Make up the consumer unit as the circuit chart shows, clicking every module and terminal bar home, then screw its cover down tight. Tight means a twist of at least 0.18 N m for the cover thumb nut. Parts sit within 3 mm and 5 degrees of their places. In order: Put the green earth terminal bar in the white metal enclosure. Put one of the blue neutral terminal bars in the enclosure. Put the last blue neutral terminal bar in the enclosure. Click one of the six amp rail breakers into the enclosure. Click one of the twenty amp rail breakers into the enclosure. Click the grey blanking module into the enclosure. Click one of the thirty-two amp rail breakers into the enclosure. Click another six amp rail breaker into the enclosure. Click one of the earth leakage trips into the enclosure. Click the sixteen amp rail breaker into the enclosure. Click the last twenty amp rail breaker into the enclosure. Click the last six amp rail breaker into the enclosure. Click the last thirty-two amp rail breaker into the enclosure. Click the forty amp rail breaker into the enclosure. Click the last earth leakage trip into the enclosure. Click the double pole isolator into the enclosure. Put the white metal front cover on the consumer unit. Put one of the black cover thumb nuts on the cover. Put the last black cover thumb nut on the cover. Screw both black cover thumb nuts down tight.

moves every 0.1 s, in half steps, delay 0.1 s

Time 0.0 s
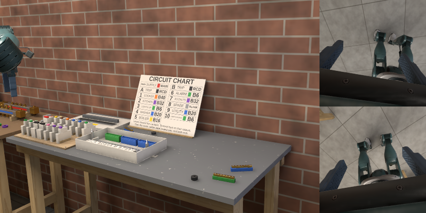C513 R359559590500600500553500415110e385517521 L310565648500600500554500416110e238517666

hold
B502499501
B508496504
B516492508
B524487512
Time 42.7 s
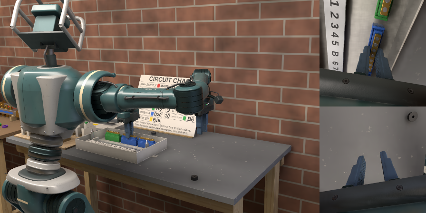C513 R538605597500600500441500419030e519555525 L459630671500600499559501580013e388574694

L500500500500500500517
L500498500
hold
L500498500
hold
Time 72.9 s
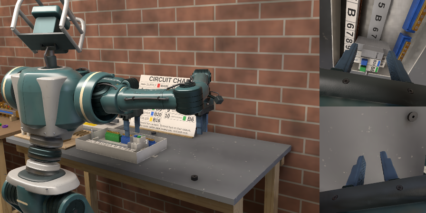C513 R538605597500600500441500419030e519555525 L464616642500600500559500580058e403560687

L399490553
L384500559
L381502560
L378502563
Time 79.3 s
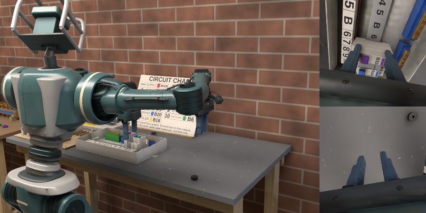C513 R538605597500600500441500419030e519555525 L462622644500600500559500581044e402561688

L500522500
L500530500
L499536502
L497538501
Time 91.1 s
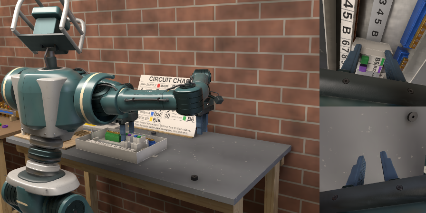C513 R538605597500600500441500419030e519556525 L459624647500600500559500581044e398561690

L500500500500500500500
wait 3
L500500500500500500514
hold
L499498502
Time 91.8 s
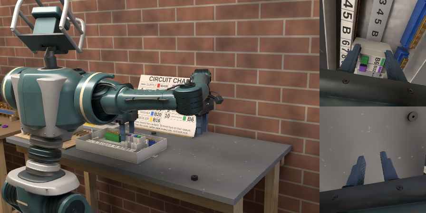C513 R538605597500600500441500419030e519556525 L459624647500600500559500581052e398561690

hold
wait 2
L500498500
L497476501
L492450506
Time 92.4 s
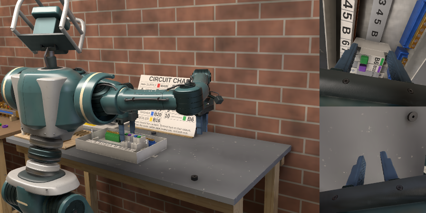C513 R538605597500600500441500419030e519556525 L459624647500600500559500581058e398561690

L469446517
L442458533
L413478548
L395492558
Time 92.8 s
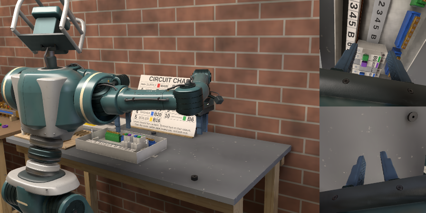C513 R538606597500600500441500419030e519556525 L452614650500600500559500581058e391556694

L387500562
L387500562
L386500564
L384500563
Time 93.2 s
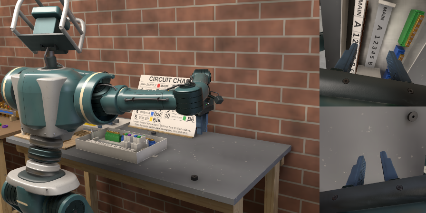C513 R538605597500600500441500419030e519556525 L430613663501600500559500581058e365556702

L384502563
L384502563e356500468
L384502563
L384500563
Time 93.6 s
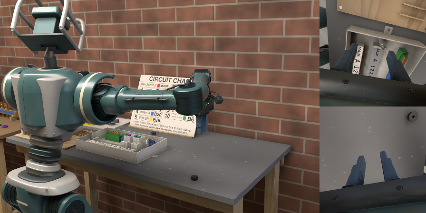C513 R538606597500600500441500419030e519556525 L406613677501600500559500581058e333557699

L384500563
L384500563
L384500563
L383500563
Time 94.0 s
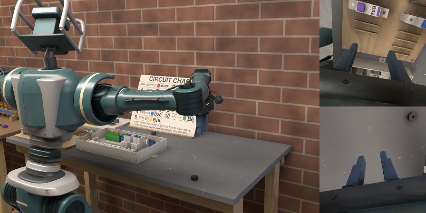C513 R538605597500600500441500419030e519556525 L382613690501600500559500580058e306559685

L387500562
L393502558
L414504546
L435508534
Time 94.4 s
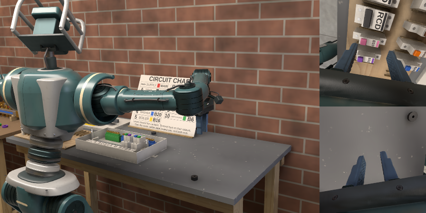C513 R538605597500600500441500419030e519556525 L358613703501600500559500581058e291561668

L466506520
hold
hold
hold
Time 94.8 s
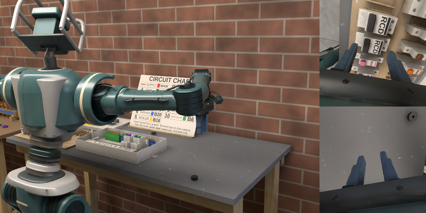C513 R538605597500600500441500419030e519556525 L349614708501600500559500581058e288561663

hold
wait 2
L502500501
hold
hold
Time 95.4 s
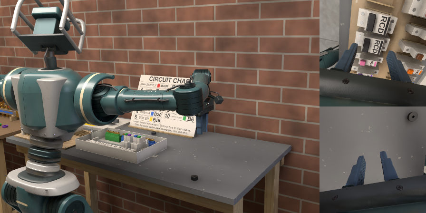C513 R538605597500600500441500419030e519556525 L350614708500600500559500581058e288561664

hold
L499516497
L499534496
L499542497
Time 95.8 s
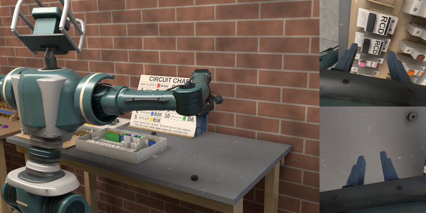C513 R538605597500600500441500419030e519556525 L350615708500600500559500581058e288561664

L498542499
L500536500
L500524500502500501477
L500512500
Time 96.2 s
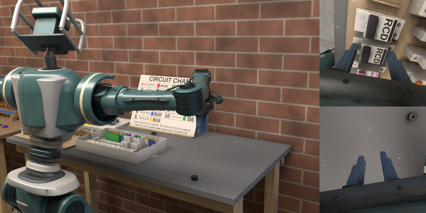C513 R538605597500600500441500419030e519556525 L350624707500600500559500581058e288561664

L500504500500500500500
hold
L500494500
L500466500
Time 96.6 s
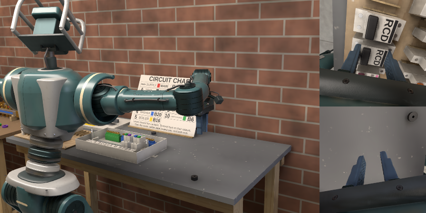C513 R538605597500600500441500419030e519556525 L350625707500600500559500581045e289561664

L502432501e499506497
L503406499e501506498
L505400498e504502506
L520418490
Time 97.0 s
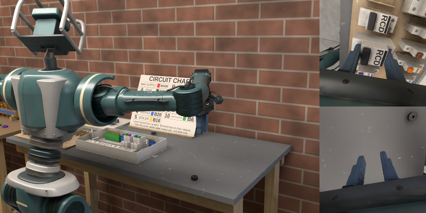C513 R538605597500600500441500419030e519557525 L350610707500600500559500581044e288562663

L543444481
L574470465
L600486450
L614496442
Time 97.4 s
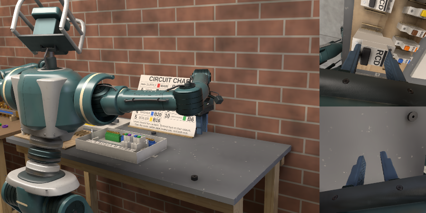C513 R538605597500600500441500419030e519556525 L361600701499600501559500581044e292560670

L616500441e571478574
L614500442499500497500e586474575
L616498441e597476574
L617500439e615478570
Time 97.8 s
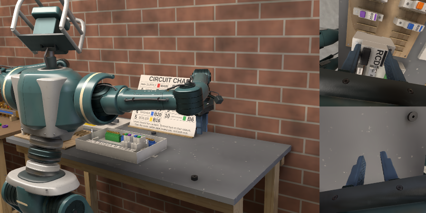C513 R538605597500600500441500419030e519556525 L385600689500600500559500581044e308556686

L616500441e625476561
L616500441e635480550
L617500439e640478537
L617500439
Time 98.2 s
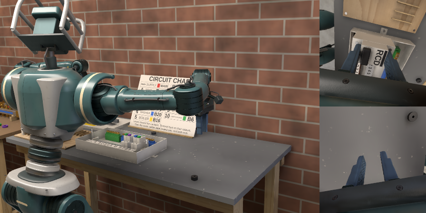C513 R538605597500600500441500419030e519556525 L409600676500600500559500581044e334552699

L616498441
L614498442
L611502444
L599516448
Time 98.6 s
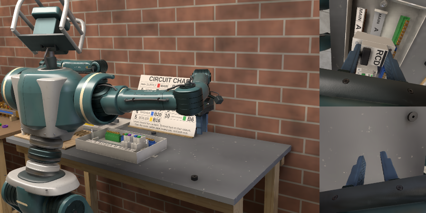C513 R538605597500600500441500419030e519556525 L429600665499600500559500581044e364548701

L586536456
L571562461
L556580467
L538576475e544532484
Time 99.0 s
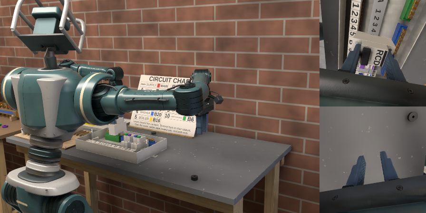C513 R538605597500600500441500419030e519556525 L449609654500600500559500581044e385551696

L525558483
L513532494
hold
hold
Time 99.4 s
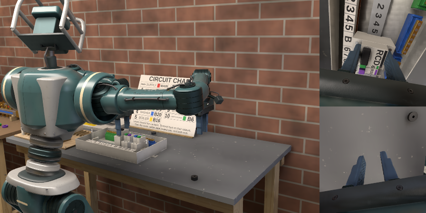C513 R538606597500600500441500419030e519555525 L454619651500600500559500581044e392557694

hold
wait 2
L503506497
L506512494502500501500
L506516496
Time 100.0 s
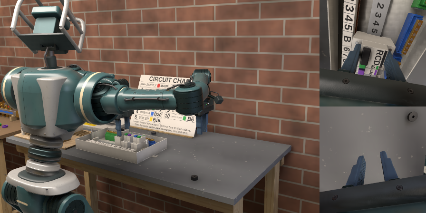C513 R538605597500600500441500419030e519556525 L454620650500600500559500581044e392557694

L503516499
L498518499
L498518499
L500522500
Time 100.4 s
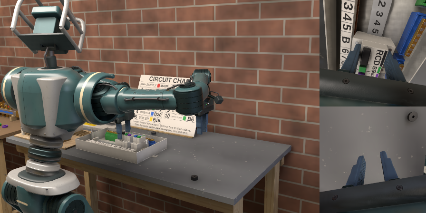C513 R538605597500600500441500419030e519556525 L455624650500600500559500581044e394559693

L500530500
L500536500
L499538502
L499538502
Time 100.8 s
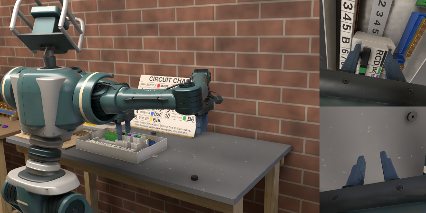C513 R537605597500600500441500419030e519555525 L455624650500600501559499581045e394560693

L499534502
L499518502
L499500502
L500496500
hold
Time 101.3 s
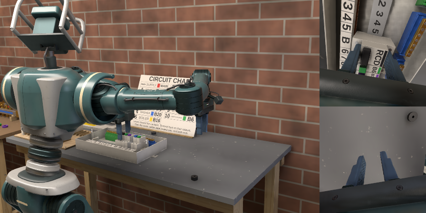C513 R538606597500600500441500419030e519556525 L455624650500600501559499581044e394560693

hold
hold
L500498500500500500514
hold
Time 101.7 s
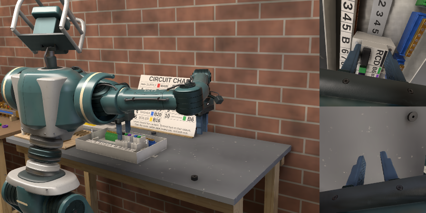C513 R538605597500600500441500419030e519556525 L455624650500600501559499581044e394560693

hold
hold
hold
hold
L499496502
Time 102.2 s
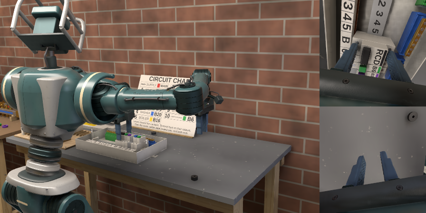C513 R538605597500600500441500419030e519555525 L455624650500600501559499581058e394559693

L496472505
L490448511
L466448530
L440462555
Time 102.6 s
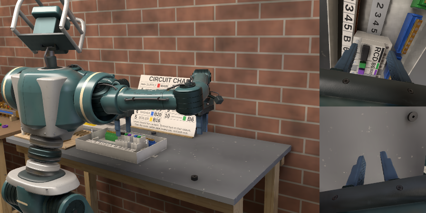C513 R538605597500600500441500419030e519555525 L454618651500600501559499581058e392556694

L418482577
L405494589
L400502590
L398502591
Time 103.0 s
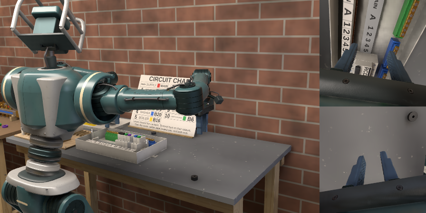C513 R538605597500600500441500419030e519556525 L438613666500600501559499581058e372554701

L400502592499500502500
L399502594e372502489
L400502592e380502479
L397500593e385506470
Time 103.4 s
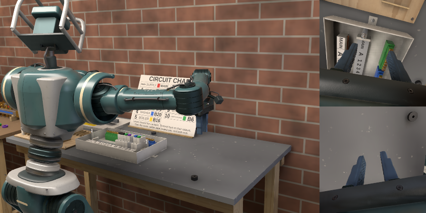C513 R538605597500600500441500419030e519556525 L417613685500600500559500581058e343555702

L398502591e402506465
L397502593
L400502592
L400502590
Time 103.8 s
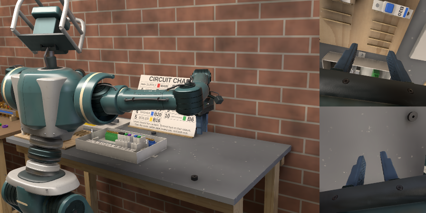C513 R538605597500600500441500419030e519556525 L396613705500600500559500581058e321557694

L400502590
L400500590
L401500588
L407500584
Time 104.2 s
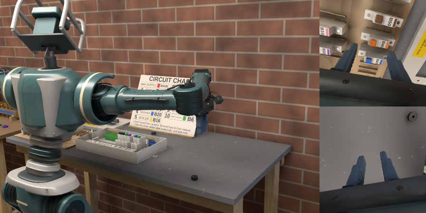C513 R538605597500600500441500419030e519556525 L375614724500600500559500581058e309559687

L425502567
L447502547
L472500524
hold
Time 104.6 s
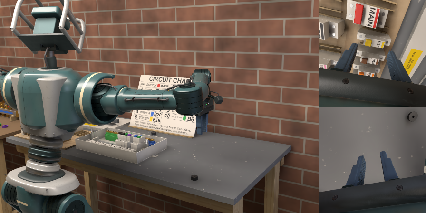C513 R538605597500600500441500419030e519556525 L359614739501600500559500581058e306559685

L501500503
L502500501
L502504501
L501516498
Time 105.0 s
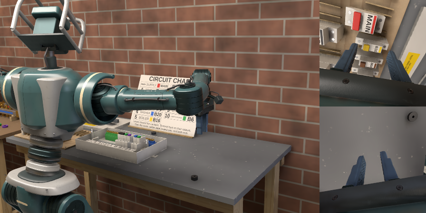C513 R538605597500600500441500419030e519556525 L358614740500600500559500581058e306559685

L500532500
L500540500
L500542500
L500534500
